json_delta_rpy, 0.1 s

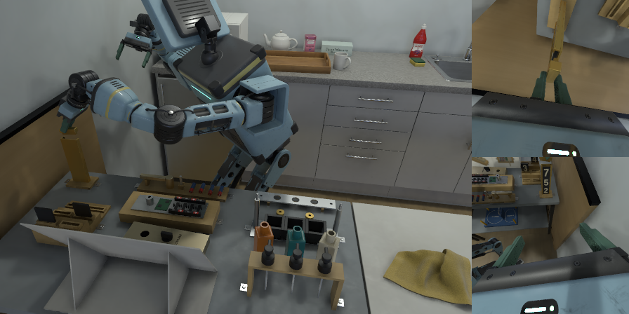R 317 -383 344, 62 45 -64, 73 -64 24, 110. L 666 -77 246, 40 -37 -84, 68 73 0, 17. Base. Camera 744 1135 816, -46 -70 -55, -84 54 1

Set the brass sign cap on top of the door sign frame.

{"left": {"position": {"x": 0.0, "y": -0.1, "z": -3.1}, "grip": 0.00}}
